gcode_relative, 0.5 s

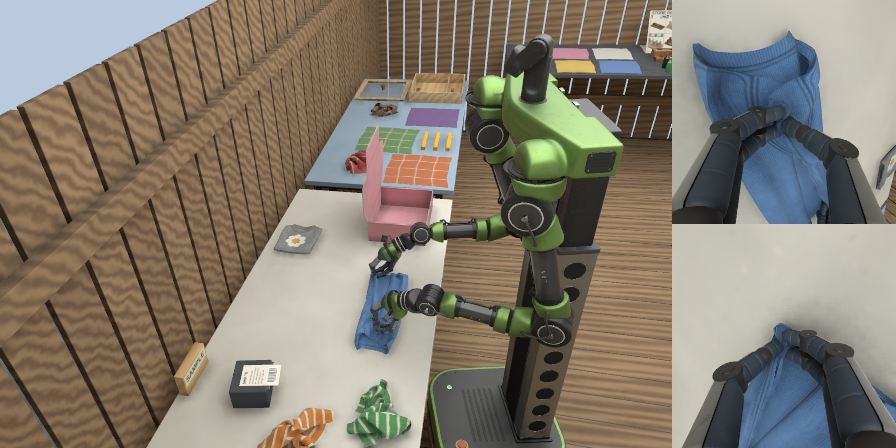R 437 -228 25, 45 -11 -88, -84 -38 -38, 0, tips 0 -8 146, 12 6 146, -12 7 146. L 450 57 39, 48 -12 -87, 71 -53 47, 0, tips 0 5 141, 12 -8 145, -12 -8 145. Base. Camera 502 1297 1299, 4 -82 -56, -100 0 -7

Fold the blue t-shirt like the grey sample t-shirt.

T1 G91 G1 X-6.5 Y1.1 Z0.1 A0.9 B4.5 C0.1 S0.0
T2 G91 G1 X-10.1 Y3.2 Z0.3 A1.1 B4.7 C0.0 S0.0
